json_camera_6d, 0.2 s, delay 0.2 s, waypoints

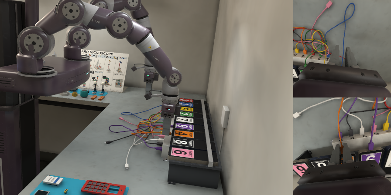R 78 135 1141, -8 96 26, 16 -25 96, 12. L 10 -21 1541, -7 96 26, 15 -25 96, 22. Base. Camera 523, 8 -96 -26
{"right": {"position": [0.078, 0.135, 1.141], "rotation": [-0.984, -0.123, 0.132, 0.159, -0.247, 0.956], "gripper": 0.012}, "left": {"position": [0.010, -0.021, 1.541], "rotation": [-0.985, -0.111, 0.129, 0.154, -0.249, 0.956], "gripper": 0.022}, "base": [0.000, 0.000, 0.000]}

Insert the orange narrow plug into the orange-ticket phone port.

{"right": {"position": [0.088, 0.135, 1.140], "rotation": [-0.985, -0.105, 0.137, 0.160, -0.249, 0.955], "gripper": 0.000}, "left": {"position": [0.012, -0.020, 1.541], "rotation": [-0.985, -0.113, 0.129, 0.153, -0.250, 0.956], "gripper": 0.022}, "base": [0.000, 0.000, 0.000]}
